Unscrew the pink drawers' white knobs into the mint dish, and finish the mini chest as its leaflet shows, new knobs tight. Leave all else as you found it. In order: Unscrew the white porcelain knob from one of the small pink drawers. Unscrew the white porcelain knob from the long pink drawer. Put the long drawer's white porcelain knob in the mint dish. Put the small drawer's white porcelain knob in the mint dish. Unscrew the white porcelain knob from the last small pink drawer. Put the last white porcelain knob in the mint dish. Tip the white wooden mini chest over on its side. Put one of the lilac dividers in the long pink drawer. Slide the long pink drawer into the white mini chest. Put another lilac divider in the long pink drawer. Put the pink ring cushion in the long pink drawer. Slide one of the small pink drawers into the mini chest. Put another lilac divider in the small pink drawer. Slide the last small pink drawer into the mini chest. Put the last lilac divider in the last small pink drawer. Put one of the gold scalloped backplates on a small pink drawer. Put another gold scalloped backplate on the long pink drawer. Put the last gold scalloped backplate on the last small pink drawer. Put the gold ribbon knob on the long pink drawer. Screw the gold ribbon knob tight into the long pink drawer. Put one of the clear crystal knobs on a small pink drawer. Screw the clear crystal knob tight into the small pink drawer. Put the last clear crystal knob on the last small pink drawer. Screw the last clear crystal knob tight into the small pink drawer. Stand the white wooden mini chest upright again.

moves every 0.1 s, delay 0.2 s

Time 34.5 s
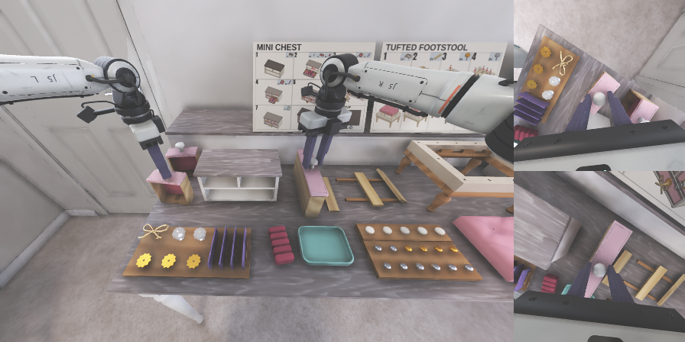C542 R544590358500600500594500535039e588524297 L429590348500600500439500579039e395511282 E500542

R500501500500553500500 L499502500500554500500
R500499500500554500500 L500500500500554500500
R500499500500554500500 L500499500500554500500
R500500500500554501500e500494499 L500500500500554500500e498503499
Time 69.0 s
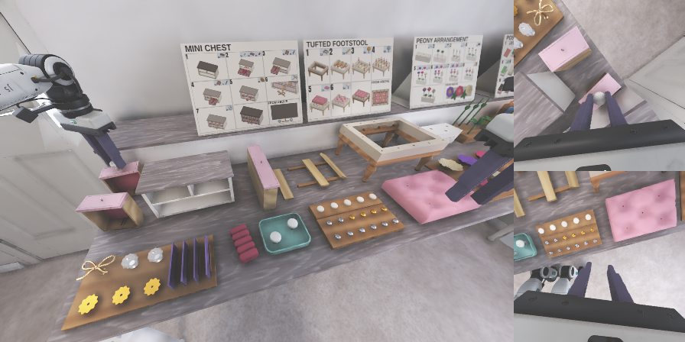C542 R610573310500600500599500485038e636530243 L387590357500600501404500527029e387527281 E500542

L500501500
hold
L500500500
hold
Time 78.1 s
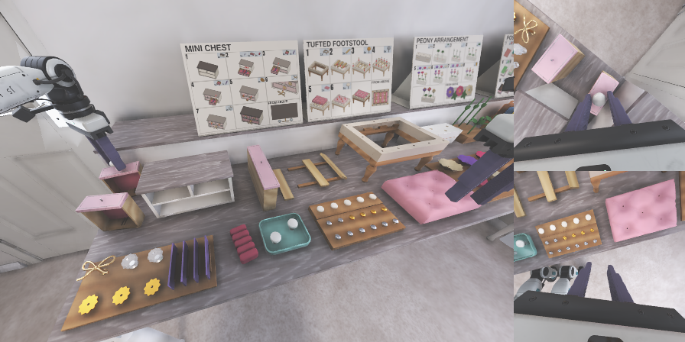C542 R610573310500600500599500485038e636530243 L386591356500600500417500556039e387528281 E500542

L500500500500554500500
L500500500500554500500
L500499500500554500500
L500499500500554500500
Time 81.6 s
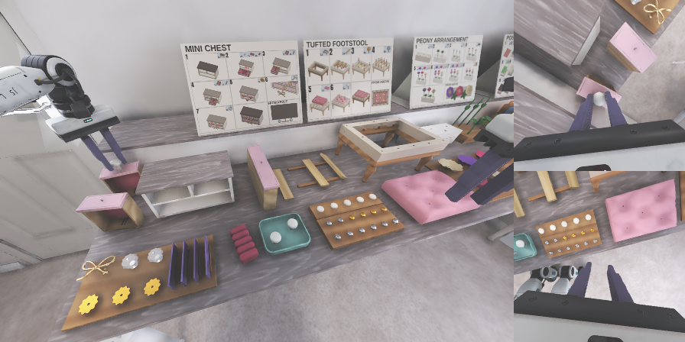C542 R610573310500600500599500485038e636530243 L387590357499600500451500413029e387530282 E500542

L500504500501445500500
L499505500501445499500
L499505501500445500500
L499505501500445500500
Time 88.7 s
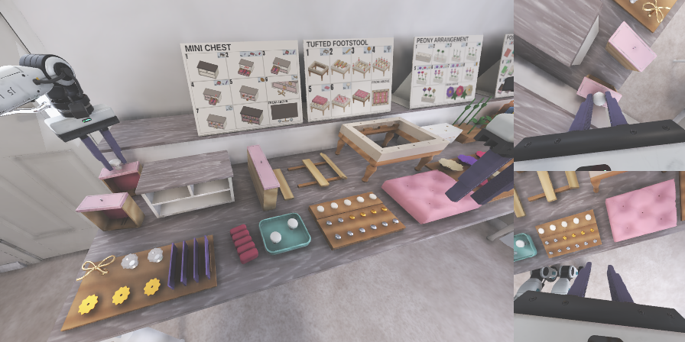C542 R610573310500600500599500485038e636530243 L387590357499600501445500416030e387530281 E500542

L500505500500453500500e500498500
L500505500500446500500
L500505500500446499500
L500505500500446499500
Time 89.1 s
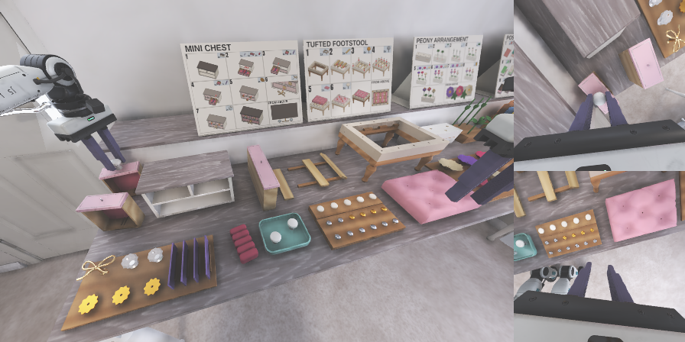C542 R610573310500600500599500485038e636530244 L386590357499600500491500400030e387529282 E500542

L500505500500445500500
L500505500500445500500
L500505500501445500500
L500505500501445500500
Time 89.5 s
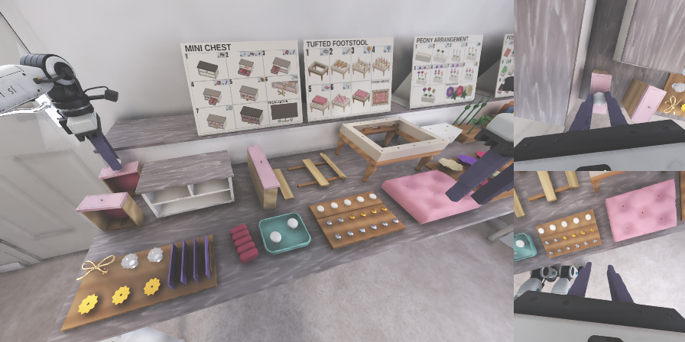C542 R610573310500600500599500485038e636530244 L386589357499600500568500426030e387529282 E500542

L499505501500445500500
L499505501500445500500
L500505500500445500500e499497498
L500505500500445500500e499499498
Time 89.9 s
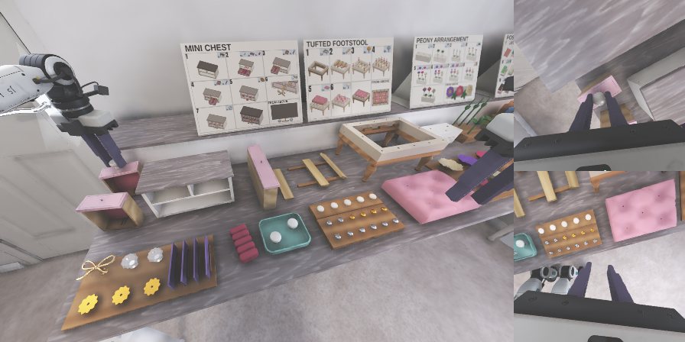C542 R610573310500600500599500485038e636530244 L386589357500600500600500501030e387529282 E500542

L500505500500446500500e499501499
L500505500500446500500e499500498
L500505500500445499500
L500505501500445499500
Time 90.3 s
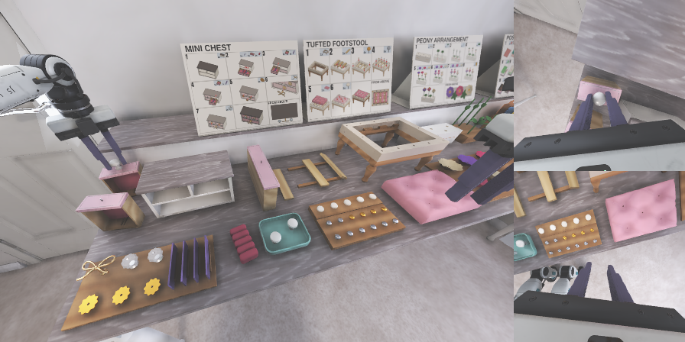C542 R610573310500600500599500485038e636530243 L387590357499600501566500575030e387529282 E500542

L500505501500445500500
L500505500501445500500
L499505500501445500500
L499505501500445499500
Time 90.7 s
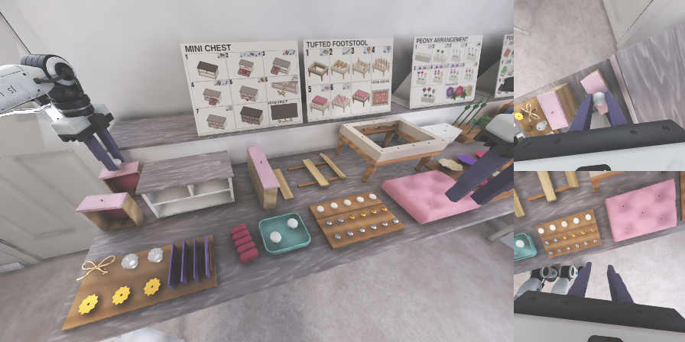C542 R610573310500600500599500485038e636530243 L387590357499600500488500599030e388528282 E500542

L499505501500445500500
L500505500500445500500
L499505500501452500500
L499505500500473500500
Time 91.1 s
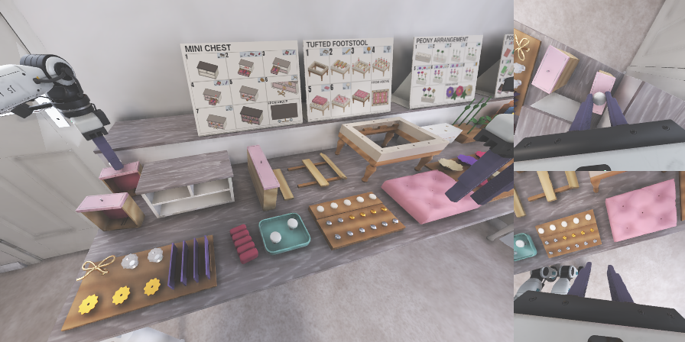C542 R610573310500600500599500485038e636530243 L387590357500600500418500558030e388529282 E500542

hold
hold
L500501500
hold
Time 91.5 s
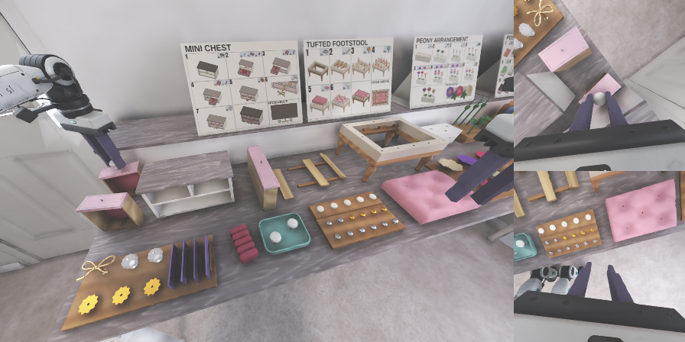C542 R610573310500600500599500485038e636530243 L386590357500600500404500527030e387529282 E500542

hold
hold
hold
L500501500500500500510
L500501500500500500509
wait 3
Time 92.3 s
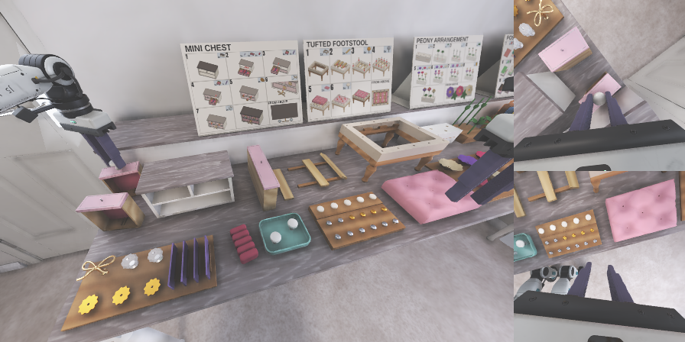C542 R610573310500600500599500485038e636530243 L387590357500600500404500527030e387528281 E500542

hold
L499500500500512500500
L499502500500535500500
L500503500500549501500
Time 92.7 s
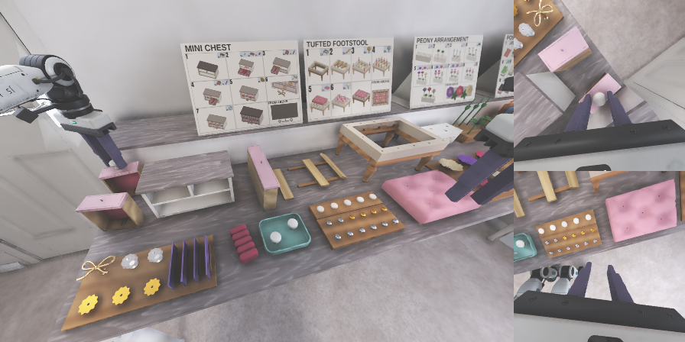C542 R610573310500600500599500485038e636530243 L387590356500600500404500527039e387529281 E500542

L500502500500553501500
L500500500500554500500
L500500500500554500500
L500500500500554500500
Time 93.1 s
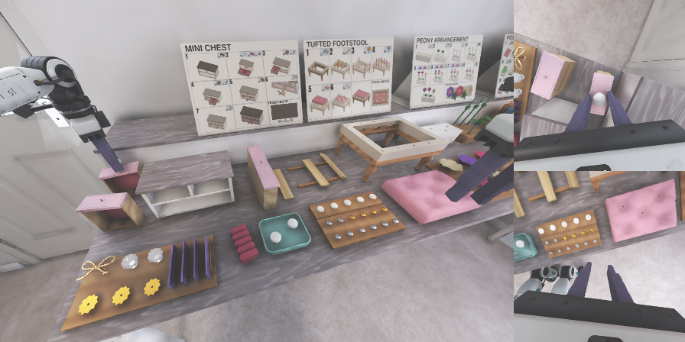C542 R610573310500600500599500485038e636530243 L387591356499600500440499580039e387529281 E500542

L500500500500555500500
L500499501500555501500
L500499500500554501500
L501499500500554500500
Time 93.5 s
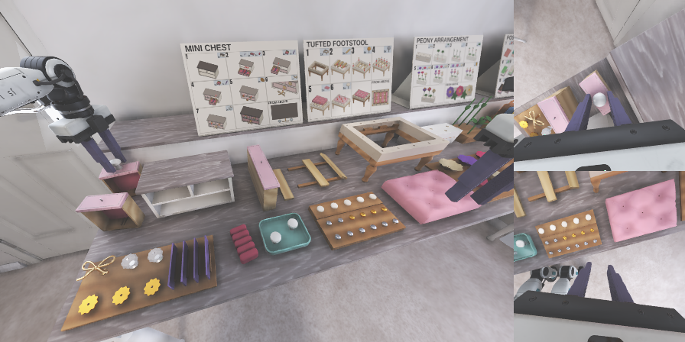C542 R610573310500600500599500485038e636530243 L387591356500600500520500598039e387530281 E500542

L500500500500554500500
L499500500500554500500
L500500500500554500500
L500500500500554500500
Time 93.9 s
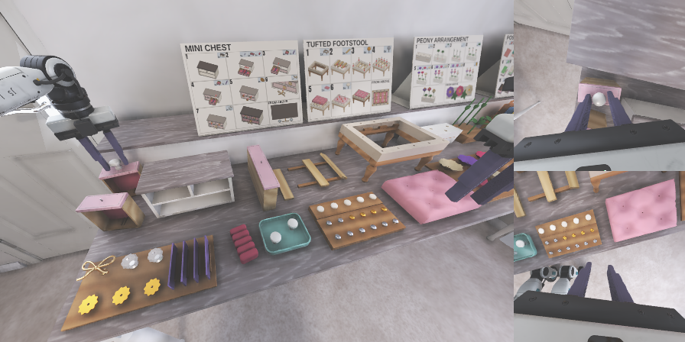C542 R610573310500600500599500485038e636530243 L387590357500600501586500550039e387530281 E500542

L500500500500554501500e500496500
L500499500500554501500
L500499500500554500500
L500500500499554500500
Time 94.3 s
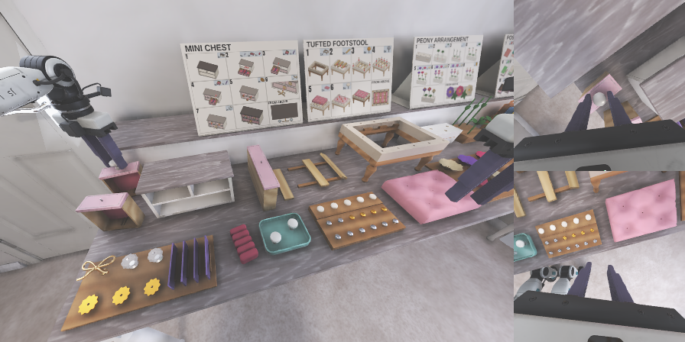C542 R610573310500600500599500485038e636530243 L387590356500600501595501470039e387530281 E500542

L500500500499554500500
L500499500500554500500
L500499500500554500500
L500500500500554501500
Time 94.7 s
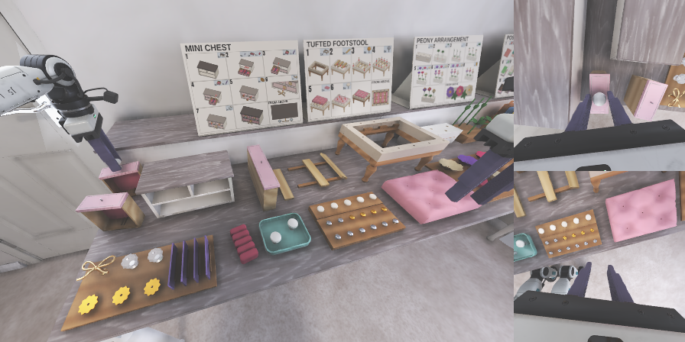C542 R610573310500600500599500485038e636530243 L387590357500600500541500409039e387530282 E500542

L500500500500554501500
L500500500500542500500
L500500500499520500500
hold
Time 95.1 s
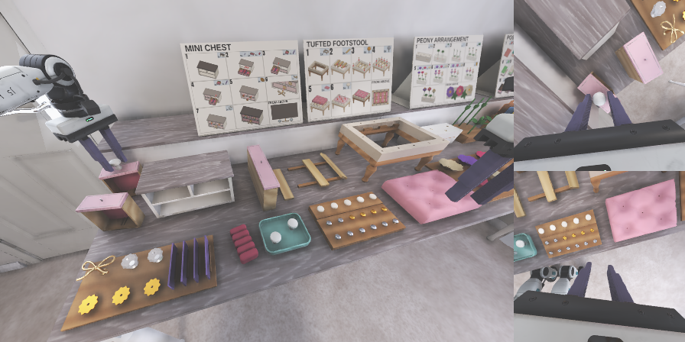C542 R610573310500600500599500485038e636530243 L386590357499600501460500408039e387530281 E500542

L500500500500500500500
L500500500500499500461
hold
hold
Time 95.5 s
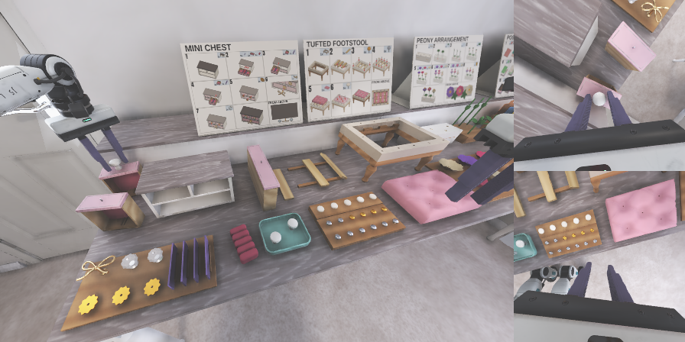C542 R610573310500600500599500485038e636530243 L386590356499600500444500417039e387530282 E500542

hold
hold
hold
L500501500
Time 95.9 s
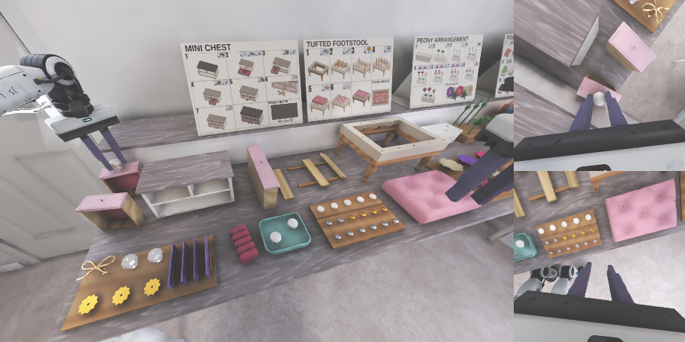C542 R610573310500600500599500485038e636530243 L387590357499600500445500417029e387530282 E500542

L500503500
L500504500500488500500
L500504500500465500500
L500504500501450500500
L500504500501446499500
L499504501500446499500
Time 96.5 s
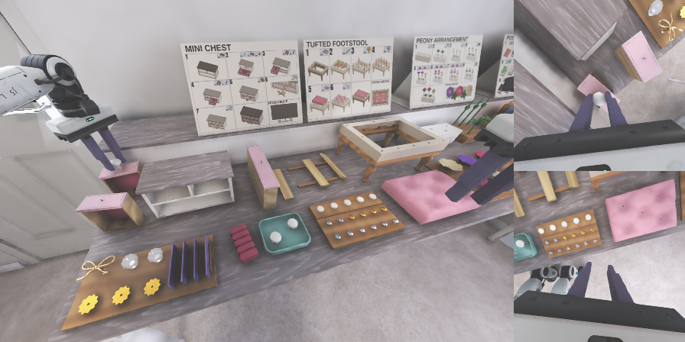C542 R610573310500600500599500485038e636530243 L387590357499600500477500403029e387530282 E500542

L499504501500445500500e500498498
L500504500501445500500
L500504500501445500500
L499504501500445500500
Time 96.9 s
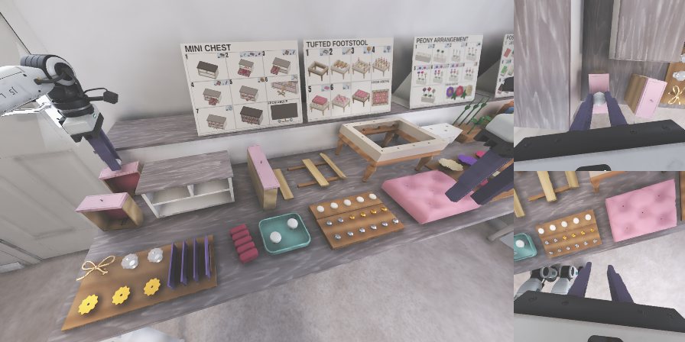C542 R610573310500600500599500485038e636530243 L386590357500600500556500417029e388530282 E500542

L499504501500445500500
L499504500501445500500
L499504500501445500500
L499504500500445500500
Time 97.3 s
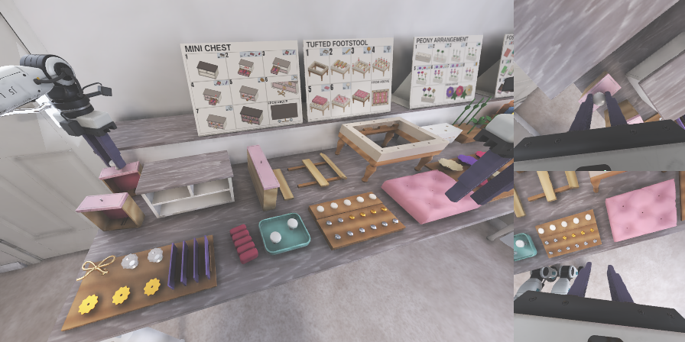C542 R610573310500600500599500485038e636530243 L387590357500600500599500487029e388530282 E500542

L499504500500445500500
L499504500500446500500
L499504500499446500500e502498502
L500504500500445500500e500496500
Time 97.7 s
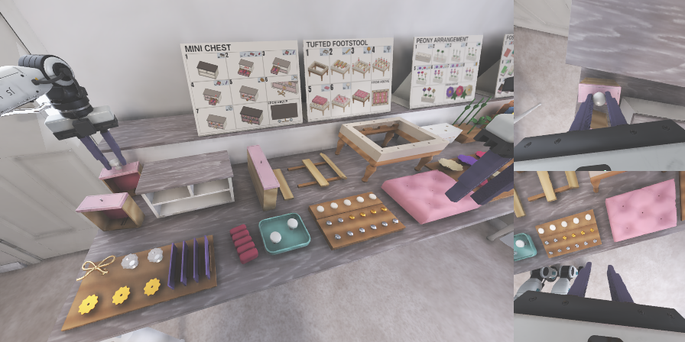C542 R610573310500600500599500485038e636530243 L386590357500600501576499565029e387530281 E500542

L500505500500445500500e499499498
L499505500500445499500
L499505500500445499500
L499505500500445500500
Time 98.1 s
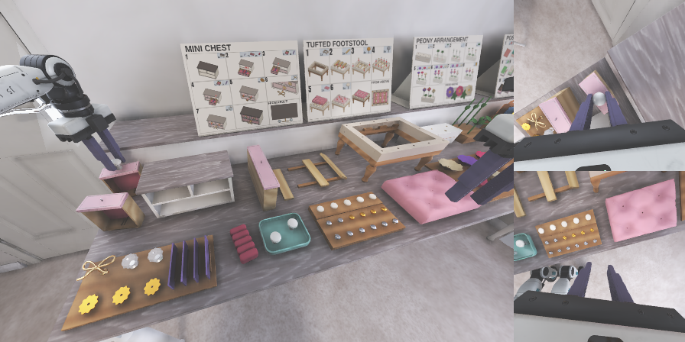C542 R610573310500600500599500485038e636530243 L387590357499600501503499600029e387529282 E500542

L499505500500445500500
L499505500500445500500
L500505500500445500500
L500503500500458500500
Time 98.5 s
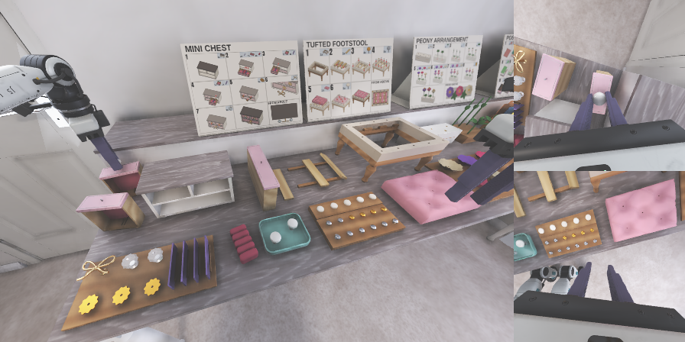C542 R610573310500600500599500485038e636530243 L386590357499600501428499569029e387529282 E500542

L500499500500480500500
L499494500
L500488500
R500500500 L501486500
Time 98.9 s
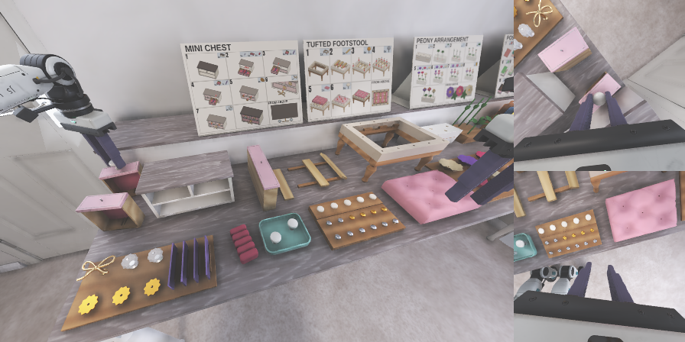C542 R610573310500600500599500485038e636530243 L387589356499600500404499527029e387529281 E500542

L500487500
L499491500
L500496500
hold
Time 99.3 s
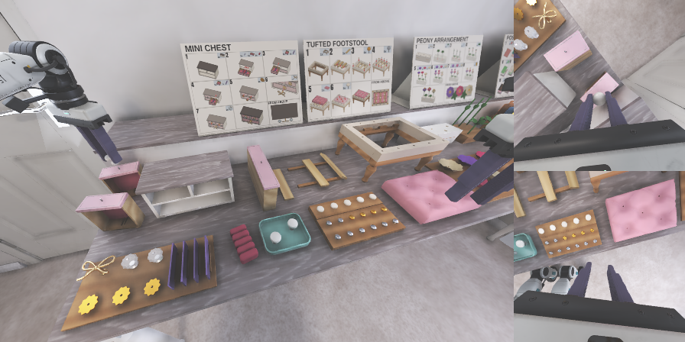C542 R610573310500600500599500485038e636530243 L386584356499600500404499527029e388527282 E500542

hold
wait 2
L504490499500507500500
L510480497500516500500
L522476493500526500500
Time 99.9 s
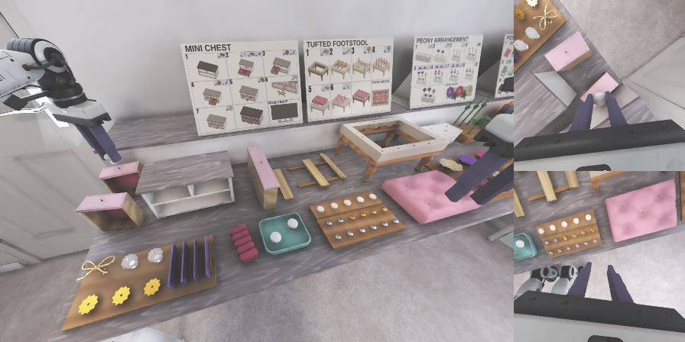C542 R610573310500600500599500485038e636530243 L387583356499600500404499527029e388526282 E500542

L534478489499533500500
L542483487499532500500
L547487486499528499500
L549491485499525499500e502493499
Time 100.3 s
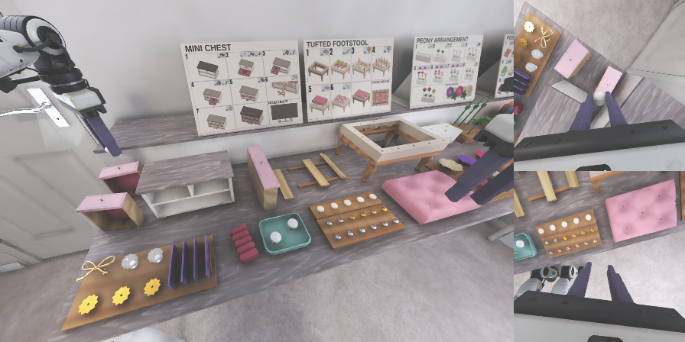C542 R610573310500600500599500485038e636530243 L396574354499600501420499560029e388523280 E500542

L549494485500523499500
L550496485499521499500
L550498485499520499500
L550500485499520499500
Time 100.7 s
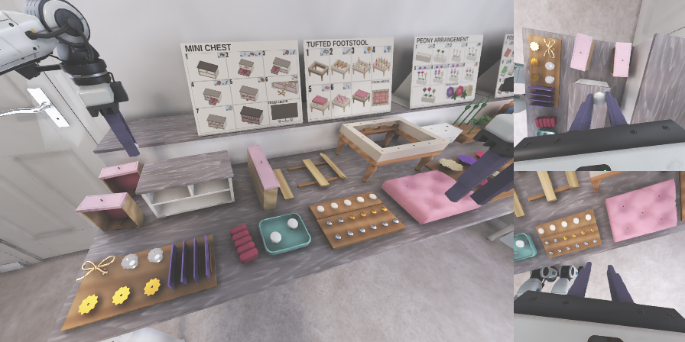C542 R610573310500600500599500485038e636530243 L417569347499600501451499587029e388520280 E500542

L550501485500519499500
L549502485500518500500
L549503485500518500500
L549504486499518499500
